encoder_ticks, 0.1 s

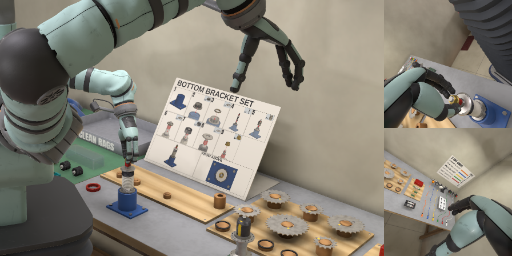R joints 49 130 -22 105 149 -87 38, 331 -430 588, 0 0 -100, 100 0 0, 81, tips 13 -10 103, 18 89 104, 3 90 105. L joints 22 73 -33 104 127 -76 -46, 367 309 161, 0 1 -100, -7 100 1, 18, tips 13 -24 104, 20 -54 105, 6 -56 105. Torso joints 373. Base. Camera -165 -1240 858, 40 85 -35, 91 -41 5
2608,3529,1800,3241,3746,1057,2481,81,13,-10,103,18,89,104,3,90,105,2297,2876,1669,3227,3489,1188,1524,18,13,-24,104,20,-54,105,6,-56,105,373,0,0,2048

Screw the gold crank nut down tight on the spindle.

2608,3529,1800,3241,3746,1058,2481,81,13,-10,103,18,89,104,3,90,105,2211,2936,1693,3331,3290,1429,1768,21,13,-23,104,20,-55,106,6,-56,105,373,0,0,2048
